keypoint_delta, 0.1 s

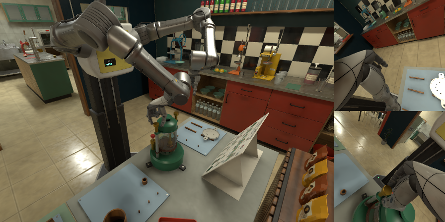R -49 412 629, 0 100 -1, -91 1 41, 21, tips 14 24 134, 17 77 136, 7 46 77, -11 44 68. L 169 358 921, 0 100 0, -3 0 -100, 73, tips 9 10 133, 16 -112 134, 7 -47 80, -11 -43 71. Base. Camera 700, 0 48 88, 100 0 0

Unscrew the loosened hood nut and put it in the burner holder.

R498501499489499490517499513t500500500i500500500m500501503r500500503 L500500500t499500500i500501500m500499500r500500500 B500500500
